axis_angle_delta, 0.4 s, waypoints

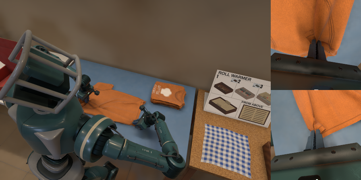R 384 -201 831, -2 68 -74, 100 3 -1, 3. L 353 171 838, 1 11 -99, -100 1 -1, 3. Base. Camera -180 -492 1808, 60 32 -73, 51 -86 4

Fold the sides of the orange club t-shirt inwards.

right position: 0.1 0.0 -0.1; rotation: -0.33 -0.28 -0.90 0.1; gripper: 0.2
left position: 0.1 0.0 -0.3; rotation: -0.87 -0.29 -0.41 0.6; gripper: 0.0
base: 0.0 0.0 0.0
